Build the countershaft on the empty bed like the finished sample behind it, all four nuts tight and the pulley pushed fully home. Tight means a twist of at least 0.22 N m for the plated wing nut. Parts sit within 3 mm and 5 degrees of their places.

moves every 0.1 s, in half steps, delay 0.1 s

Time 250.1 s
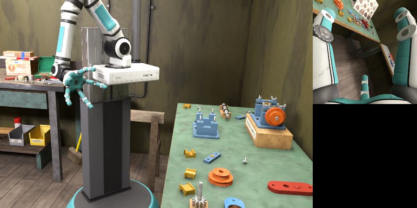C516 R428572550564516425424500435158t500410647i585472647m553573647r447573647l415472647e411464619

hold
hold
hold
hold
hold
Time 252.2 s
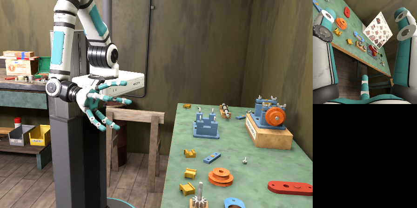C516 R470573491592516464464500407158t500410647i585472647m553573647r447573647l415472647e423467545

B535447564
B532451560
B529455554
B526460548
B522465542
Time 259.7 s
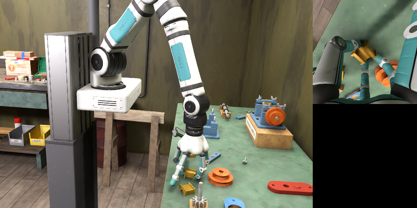C516 R535626481500600500595500468037t500473648i613463629m515521648r485522648l387463629e498473510

Rt500515492i496501503m492489493r508488493l504501503
Rt500520489i493502506m490485491r511484491l507502506
Ri494502505r509485491l506502505
Rt500519490i494502505m493485492l506502505
Ri494502505r506485492l506502505
Ri494502504l506502504
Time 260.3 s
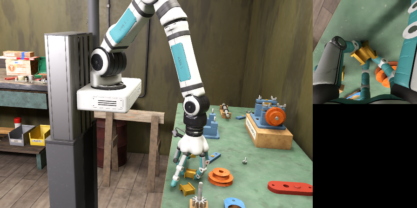C516 R535627481500600500595500468032t500475646i605465636m512520646r488520646l395465636e498473510

Ri494502504m494485493l506502504
R498496501
R498492501i495502503m495485493r505485493l505502503
R498478501
R498458501
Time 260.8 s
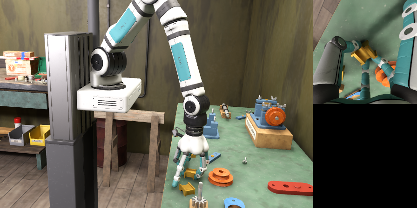C516 R535626481500600500595500468032t500475646i598468641m512520646r488520646l403468641e498473510

R500436507497496495500i497501502m495484493r504484493l503501502
R503416522492492491500
R508404545490484488500
R513402571487472484500m496484492r504484492
R519406591486464483500
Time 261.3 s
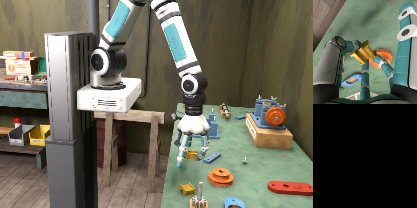C516 R536607486507600495596492475032t500475646i593470644m512520646r487520646l407470644e485461523

R522414603488460482500
R524430611491456482500i500500499m497484492l500500499
R528448616492454484500
R530466619494452487500i499500500m498484493r503484493l501500500
R528482620496452491500i497501501l503501501
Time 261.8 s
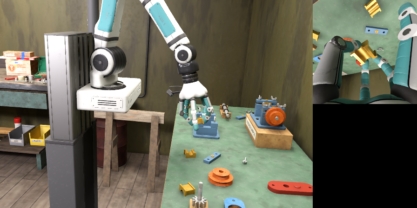C516 R544586514527596489596475515031t500474647i592470644m513519646r487519646l408470644e462452544

R531494621496450493500
R531500621498450497500
R532500622497450499500
R532500622497452502500t500521489m498484493r501484493
R532500622498452504500
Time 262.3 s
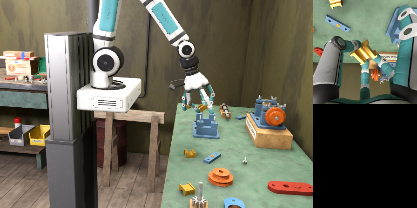C516 R552584548534594499577473557031t500474647i589471645m513519646r487519646l411471645e461451547

R532500622497450507500
R532506622493450512500
R534518621491452515500m499484493
R534536621490452518500
R533554617490454521500
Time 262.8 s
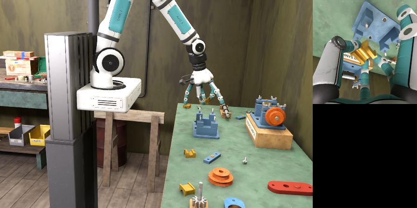C516 R561586582524597506545483588031t500474647i589471645m513519646r487519646l411471645e476455555

R529564603491458523500
R523564583490466521500m500484493r500484493
R514550555492476517500
R507528529496488512500
R502510511497496507500
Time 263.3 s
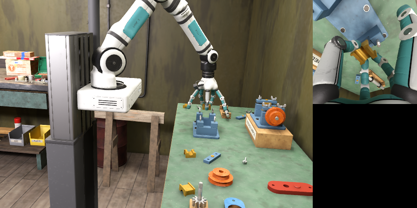C516 R568602608503600501514499599031t500474647i589471645m513518646r487519646l411471645e500469572

hold
Rt500522488m501484494r499484494
hold
hold
hold
hold
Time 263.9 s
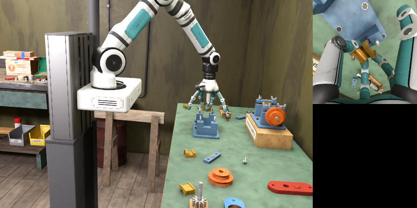C516 R568603609500600500512500599032t500474647i589471645m513519646r486519646l411471645e502471574

R498498497
hold
hold
Rm502484494r498484494
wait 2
R497500499500498500500
R497504502497498499500
R497514502
R497522499
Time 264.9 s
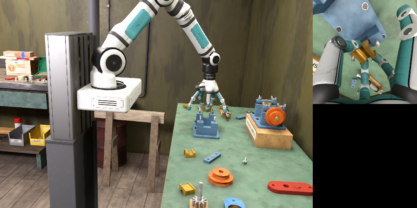C516 R568604609500600499511501599032t500474647i589471645m513519646r486519646l411471645e503472574

R499526498m503484494r497484494
R499528498
R497528499
R496524498
R498516497
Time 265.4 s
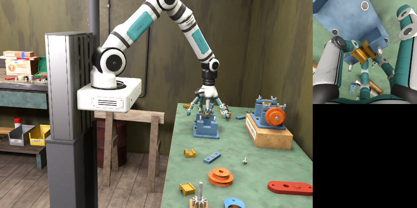C516 R568612610500600498511502599032t500474647i589471645m513519646r486518646l411471645e506476577

R499508498
hold
hold
Rt500522487m504484494
hold
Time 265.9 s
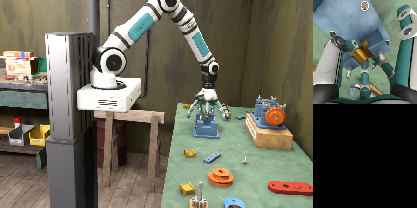C516 R568615610500600498511502599032t500474647i589471645m513519646r486518646l411471645e508477577

R496498498t500517491m500490496r501491496
Rt500506498m501496499r499496499
Rt500500501m500501500r499500500
Rt500499500m501500500r499500500
Rm501500500r499500500
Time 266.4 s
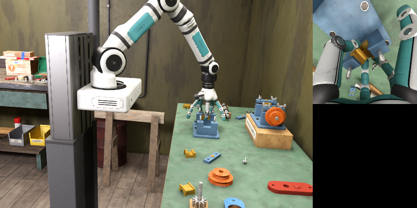C516 R568615610500600498511502599034t500472647i589471645m513520646r486519646l411471645e507477577

Rt500500499m502500500r499500500
Rt500498500m503502500r497502500
R499498498t500495500i508498496m505505500r495505500l492498496
Rt500496499i513496493m504505500r496505500l487496493
Rt500499499i513496492l487496492
Rt500501500i513496491l487496491
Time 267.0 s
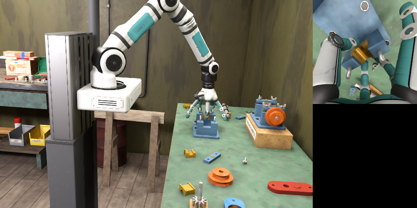C516 R568615610500600498511502599045t500467647i596469642m518524646r482524646l404469642e508477577

Ri511496492l489496492
Ri508497494l492497494
Ri505498496l495498496
hold
R498492497
R498484497i501500499l499500499
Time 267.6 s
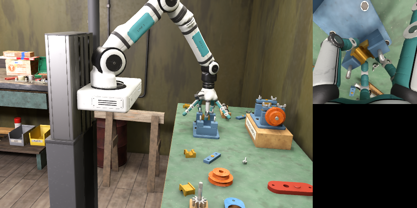C516 R568615610500600498511502599047t500468647i612464630m519526646r481525646l388464630e508477577

R496466498
R497448495500504500500t500498500m501501500r499502500
R493434486500514500500i502499498m501502500l498499498
R489432472500526500500t500498500
R482444447500548500500
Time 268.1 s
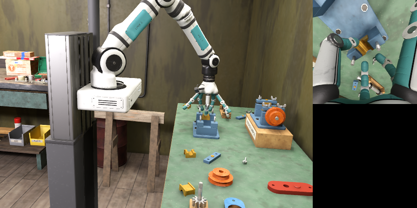C516 R568605608500600498516502599050t500467647i611464631m519526646r480527646l389464631e502471574

R474464424500568500500i501500499l499500499
R469480408500584500500
R466492400500594500500
R465498396498598501500
R464498394498598501500
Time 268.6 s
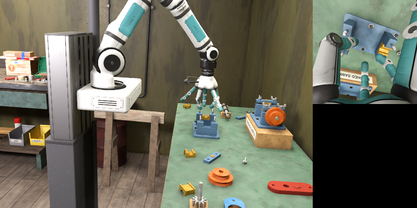C516 R561596588500600499575501567051t500466647i611464630m520528646r480527646l389464630e493462562

R464498394499598498500i502499498l498499498
R463498395499598498500
R464498397500598500500
R464500397498598501500
R464508394497598499500
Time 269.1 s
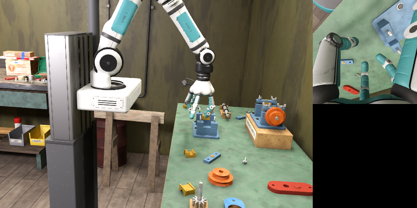C516 R551596559499600500598501478051t500466647i613463629m520528646r480527646l387463629e484457551

R464518394497598499500
R465536399500596500500
R466554405499590498500
R472560420497574499500
R478554440497556499500
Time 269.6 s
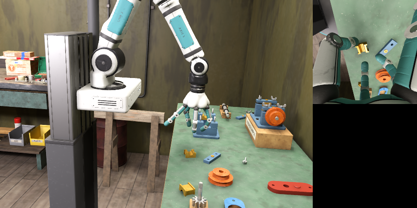C516 R542604531500600501541501409051t500466647i613463629m520528646r480527646l387463629e485457541

R486538464497534499500
R492518481499516498500
hold
R497500499
hold
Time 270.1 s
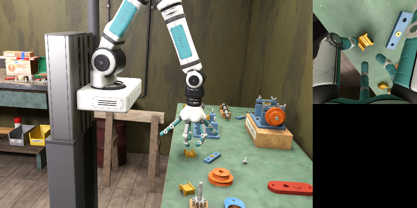C516 R539613521500600500512500401051t500466647i613463629m520528646r480527646l387463629e491461535

hold
R499504498
R499512498501500502500
R497528499
R497542499
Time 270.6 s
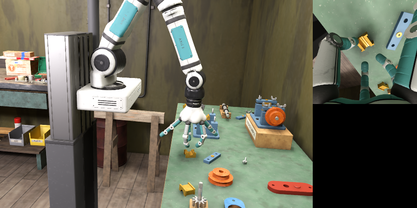C516 R539614522500600500512500401051t500466647i613463629m520528646r480527646l387463629e493462535

R500548500
R500546500
R497532499
R497516499
R497506499
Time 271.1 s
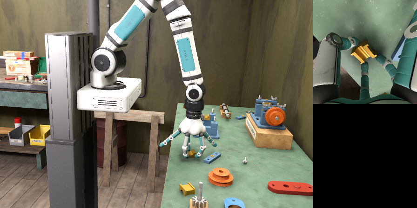C516 R539626522499600500512501401051t500466647i613463629m520528646r480527646l387463629e503469532

R497500499
hold
Rt500502500m500499500r501499500
Rt500505500m498497500r503497500
hold
Rt500505500m498497500r503496500
Rt500505500m498497500r502496500
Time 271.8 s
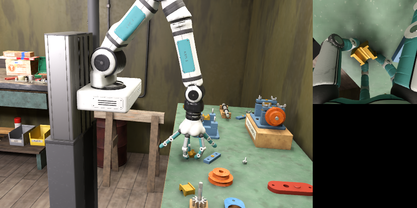C516 R539627522500600500512501401046t500470647i613463629m518526646r482525646l387463629e504469532

Rt500505500m498497500r502496500
Rt500506500m498497500r503496500
Rt500501499m498497500r499500500
Rt500502499m501500500r500499500
Rt500509496i498501501m497495497r504494497l502501501
Rt500516493i496502504m493490495r508489495l504502504
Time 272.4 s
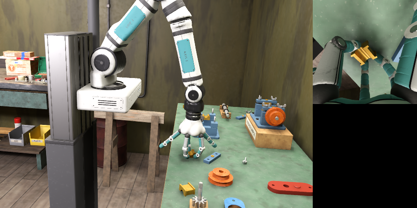C516 R539626522500600501512501401038t500474647i613463629m516522647r484522647l387463629e504469532

Rt500521489i493502506m490486492r511485491l507502506
Ri493502506l507502506
Ri493502505m493487493r508485492l507502505
Ri494502504r506485493l506502504
Ri496502503m495486494l504502503
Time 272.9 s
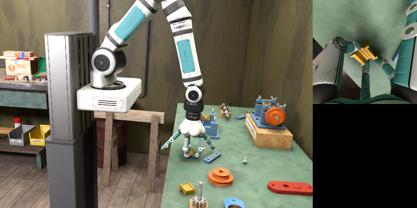C516 R539627522499600501512501401033t500476646i604466637m513521645r488521646l396466637e504469532

Ri494502504r505485493l506502504
hold
R499494498
R497486499499500498500
R498466504497502492500i498501501r504484493l502501501
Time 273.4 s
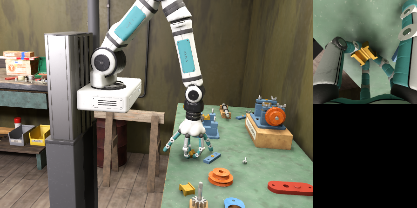C516 R539626522499600501512501401033t500476646i596469642m513521645r487521646l404469642e503469532

R503446512496502486500m496485493
R512424533496504479500
R523412557497506473500i498500501r504484493l502500501
R534414581501510476500
R543426599508512483500
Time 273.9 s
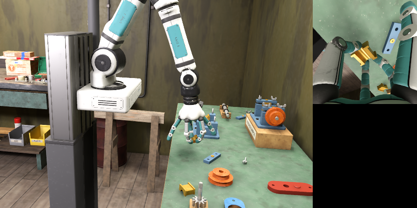C516 R542610529515599497509495400033t500476646i594470643m513521645r487521646l406470643e486458540

R551448610511512491500m497485494r504483493
R553470614512512500500
R554486613512514507500
R554496608510514512500i499501500m498484493r503483492l501501500
R546502592504510521500
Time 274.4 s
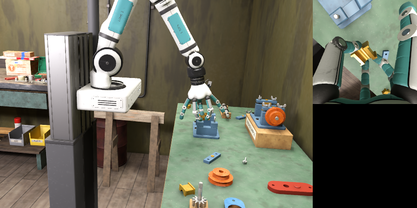C516 R556598559521598501496502400032t500476646i593469644m513521646r487521646l407469644e481456550

R534508571500508526500
R521522543499506524500i497501501m498485493r502483492l503501501
R510532520499502520500
R503530505499500510500
R500520500m499485494r502484493
